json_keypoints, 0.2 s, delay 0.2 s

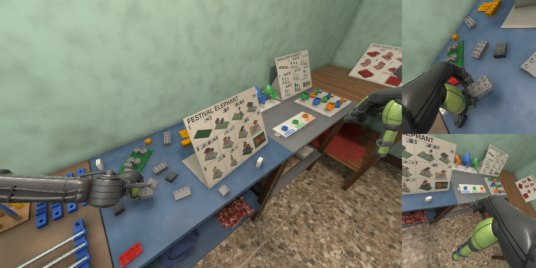R 451 -308 356, -1 0 -100, 100 1 -1, 96, tips 15 -12 123, 21 106 124, 4 106 125, -13 107 122, -28 104 102. L 376 287 55, 0 0 -100, -95 -32 0, 26, tips 15 -27 124, 23 -68 125, 6 -68 125, -10 -40 60, -21 -39 55. Base. Camera 105 14 597, 75 13 -65, 17 -99 0
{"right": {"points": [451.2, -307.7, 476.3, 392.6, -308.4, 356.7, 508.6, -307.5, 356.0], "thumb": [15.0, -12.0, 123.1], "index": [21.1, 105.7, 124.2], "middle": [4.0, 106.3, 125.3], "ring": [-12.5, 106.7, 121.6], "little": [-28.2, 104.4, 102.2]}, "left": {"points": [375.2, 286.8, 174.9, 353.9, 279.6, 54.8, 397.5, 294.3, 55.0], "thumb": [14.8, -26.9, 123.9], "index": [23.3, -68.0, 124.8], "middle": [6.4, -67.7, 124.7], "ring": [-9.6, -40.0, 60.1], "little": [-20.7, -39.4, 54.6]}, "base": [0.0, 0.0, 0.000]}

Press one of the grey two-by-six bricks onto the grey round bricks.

{"right": {"points": [452.3, -307.9, 475.8, 393.5, -308.5, 356.2, 509.5, -307.6, 355.4]}, "left": {"points": [418.7, 306.7, 194.7, 405.8, 297.9, 74.6, 431.9, 315.6, 74.7], "thumb": [15.8, -44.9, 118.9], "index": [22.5, -59.3, 123.0], "middle": [5.5, -58.8, 121.7], "ring": [-9.6, -41.0, 57.2], "little": [-21.0, -40.5, 51.8]}, "base": [-0.1, 0.0, 0.000]}
